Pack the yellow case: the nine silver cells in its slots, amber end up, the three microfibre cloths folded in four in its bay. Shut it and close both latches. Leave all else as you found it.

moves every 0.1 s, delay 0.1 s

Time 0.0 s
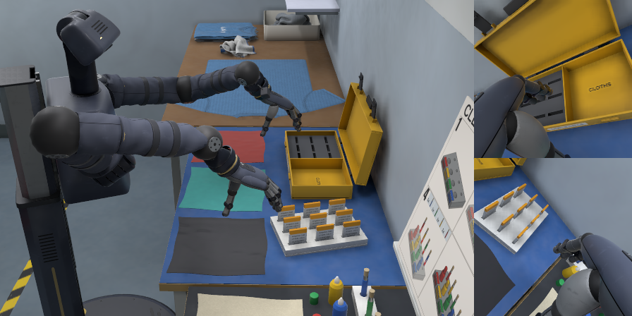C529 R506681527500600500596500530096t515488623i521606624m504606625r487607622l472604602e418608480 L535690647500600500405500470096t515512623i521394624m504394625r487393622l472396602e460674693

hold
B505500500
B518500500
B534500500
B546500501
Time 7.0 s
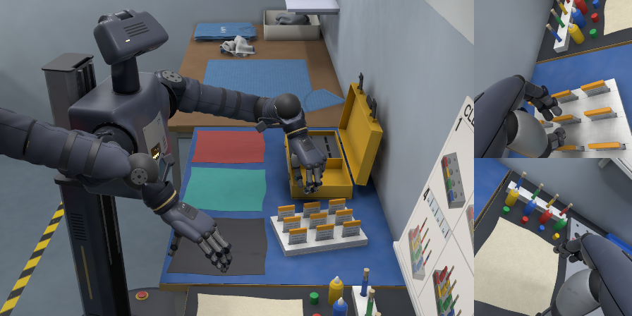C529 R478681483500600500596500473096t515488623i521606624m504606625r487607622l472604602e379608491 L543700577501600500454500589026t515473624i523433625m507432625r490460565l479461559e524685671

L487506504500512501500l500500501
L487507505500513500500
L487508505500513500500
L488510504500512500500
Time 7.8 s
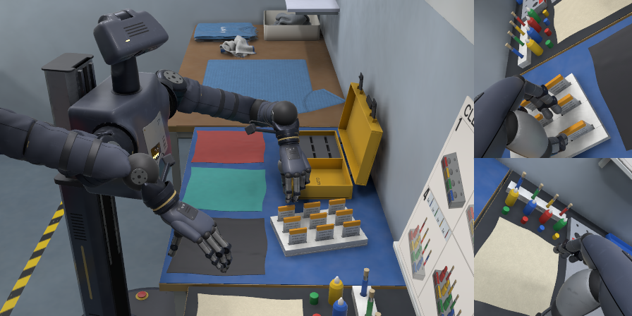C529 R478681483500600500596500473096t515488623i521606624m504606625r487607622l472604602e379608491 L535709580500600500481500598028t515474624i523432625m506432625r490460566l479461560e520690678

L500507500
L500502500
hold
hold
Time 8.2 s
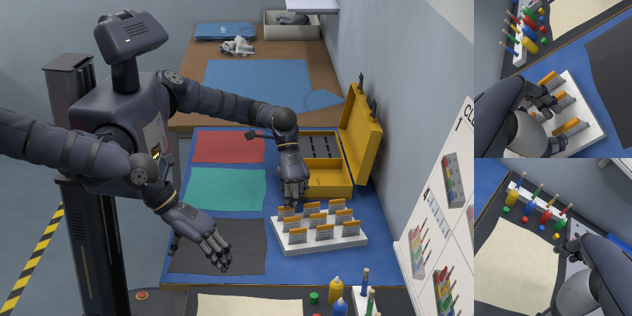C529 R478681483500600500596500473096t515488623i521606624m504606625r487607622l472604602e379608491 L535711580500600500482500598028t515474624i523432625m506432625r490460566l479461560e520690678

L500502500
L500505500
L500508500
L500510500
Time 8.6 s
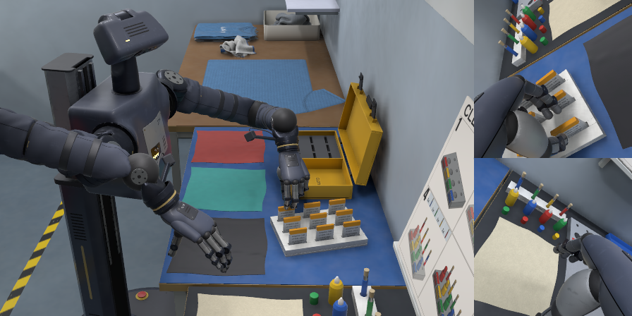C529 R478681483500600500596500473096t515488623i521606624m504606625r487607622l472604602e379608491 L535713580500600500481500598028t515474624i523432625m506432625r490460566l479461560e519691678

L500510500
L500510500
L500509500
L500507501
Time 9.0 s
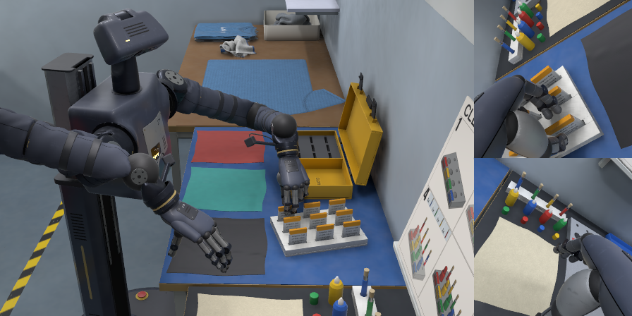C529 R478681483500600500596500473096t515488623i521606624m504606625r487607622l472604602e379608491 L535718580500600500481500598028t515474624i523432625m506432625r490460566l479461560e518693679

hold
hold
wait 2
Lt500496500i500504500m500504500
Lt500495500i500505500m500505500
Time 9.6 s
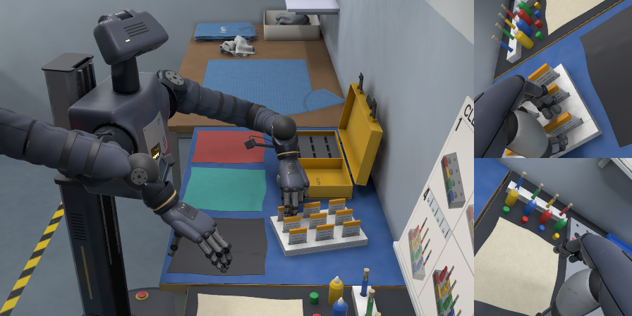C529 R478681483500600500596500473096t515488623i521606624m504606625r487607622l472604602e379608491 L535718581500600500481500598024t515473624i523434626m506434625r490460566l479461560e518694679

Lt500495500i500505500m500505500
Lt500496500i500505500m500505500
Lt500496500i500505500m500505500
Lt500496500i500506500m500505500
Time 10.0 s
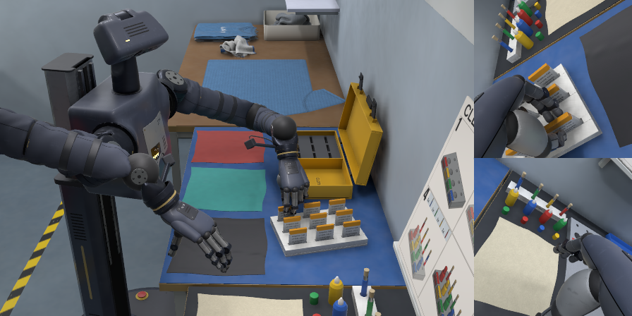C529 R478681483500600500596500473096t515488623i521606624m504606625r487607622l472604602e379608491 L535718581500600500481500598014t515468624i523440626m506439625r490460566l479461560e518694679

Lt500496500i500506500m500505500
Lt500496500i500506500m500505500
Lt500496500i500506500m500505500
Lt499500500i500501500m500505500
